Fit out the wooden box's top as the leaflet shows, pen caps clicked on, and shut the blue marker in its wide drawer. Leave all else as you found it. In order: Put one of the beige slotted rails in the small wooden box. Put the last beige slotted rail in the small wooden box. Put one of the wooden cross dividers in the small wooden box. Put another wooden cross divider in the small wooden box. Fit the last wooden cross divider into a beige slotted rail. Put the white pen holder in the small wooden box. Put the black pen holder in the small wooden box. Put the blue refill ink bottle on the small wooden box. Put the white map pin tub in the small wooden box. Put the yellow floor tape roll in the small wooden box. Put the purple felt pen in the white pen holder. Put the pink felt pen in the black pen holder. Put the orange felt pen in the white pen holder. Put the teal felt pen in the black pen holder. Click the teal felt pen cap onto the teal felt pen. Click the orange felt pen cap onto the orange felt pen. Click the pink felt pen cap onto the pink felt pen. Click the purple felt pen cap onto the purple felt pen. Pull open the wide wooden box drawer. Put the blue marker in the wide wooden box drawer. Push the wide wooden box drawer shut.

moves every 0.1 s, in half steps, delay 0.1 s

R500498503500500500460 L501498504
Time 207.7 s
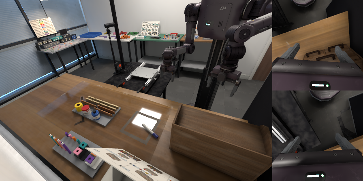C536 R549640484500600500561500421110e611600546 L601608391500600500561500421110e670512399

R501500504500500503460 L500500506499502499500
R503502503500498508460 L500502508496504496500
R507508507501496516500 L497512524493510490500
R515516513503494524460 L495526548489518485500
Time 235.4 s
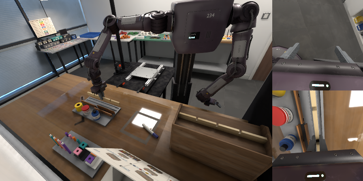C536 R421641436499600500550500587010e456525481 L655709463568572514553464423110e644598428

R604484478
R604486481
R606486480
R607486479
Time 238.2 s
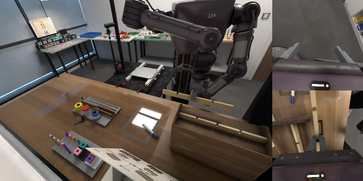C536 R560603372500600500550500587010e495506397 L655709462568572514553464423110e644598428

R510500491
hold
hold
hold
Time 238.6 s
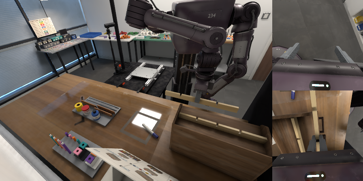C536 R562603369500600500550500587010e498506395 L655709462568572514553464423110e644598428

hold
hold
R497500503
hold
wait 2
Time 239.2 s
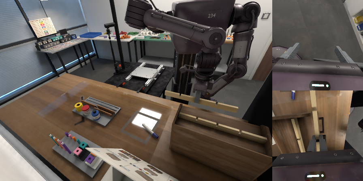C536 R561603369500600500550500587010e498506395 L655709462568572514553464423110e644598428

R510500496
R525504489
R546508477501500501500
R565512465500500503500
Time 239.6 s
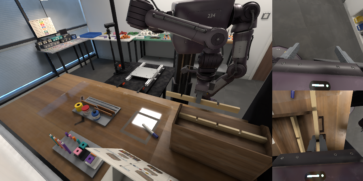C536 R563603369500600500550500587010e501507394 L655709462568572514553464423110e644598428

R574514460500500503500
R571514463
R549512474e563508489
R525510489499500501500
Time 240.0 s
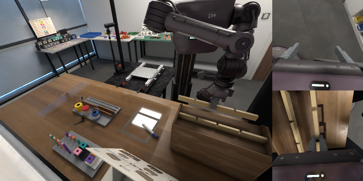C536 R579607359498600501550500587010e518510388 L655709462568572514553464423110e644598428

R507510496
R499512501
R500510500
R504506499
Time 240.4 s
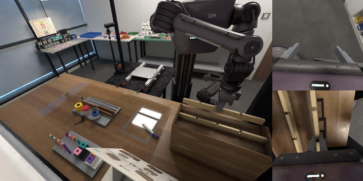C536 R583610357497600501550501587010e523511388 L655709462568572514553464423110e644598428

R503506500500500497500
R500508503
R498512504497500497500
R497516503497500497500
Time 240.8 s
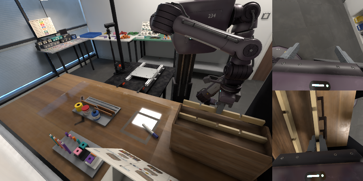C536 R583611357499600501550500587010e523513387 L655709462568572514553464423110e644598428

R497516503
R497512503
R500508503
R500504503
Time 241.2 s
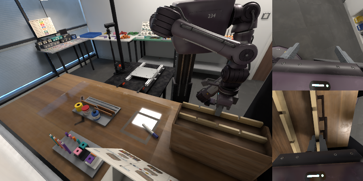C536 R583615357500600500550500587010e522515387 L655709462568572514553464423110e644598428

hold
hold
R500500503500500500510
R500500503500500500509
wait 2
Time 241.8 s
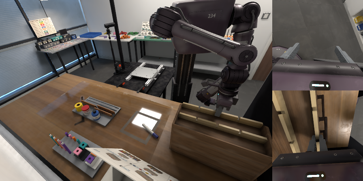C536 R583616357500600500550500587010e523515387 L655709462568572514553464423110e644598428

hold
hold
R497492503
R497478503
R496456504
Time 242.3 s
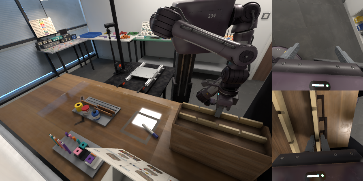C536 R583615357500600500550500587019e523515387 L655709462568572514553464423110e644598428

R488432505
R466432510501500501500
R425454519503500503500e437464519
R400478526503500503500e419474524
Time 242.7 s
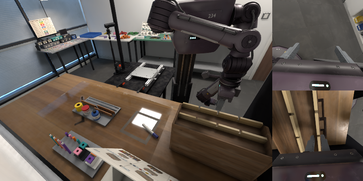C536 R580603358499600500550500587019e518509389 L655709462568572514553464423110e644598428

R391496528e414488530
R389506530501500504500
R394512531
R396516532503500503500
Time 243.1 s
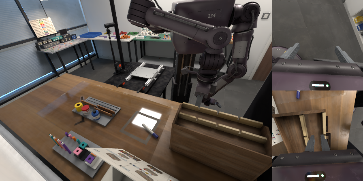C536 R557601363497600501550500587019e499505396 L655709462568572514553464423110e644598428

R398518533
R398520533501500504500e429504550
R399522535e439504552
R400524536503500503500e442508555
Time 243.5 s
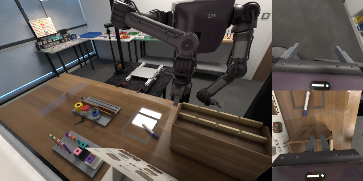C536 R534606370495600502550500587019e481507406 L655709462568572514553464423110e644598428

R400526536
R402526538500500503500
R403528539501500504500
R403528539
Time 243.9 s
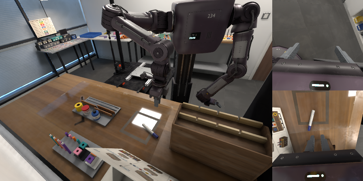C536 R511612378494600503550500587019e467510421 L655709462568572514553464423110e644598428

R405530538501500504500
R406530539e465540572
R407532543501500504500e468548578
R407534543e476542575
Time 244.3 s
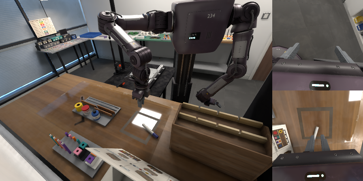C536 R489619386492600505550500587019e458517437 L655709462568572514553464423110e644598428

R407534543501500504500e482534570
R409534545e488528562
R410534546503500503500e494520559
R411536548
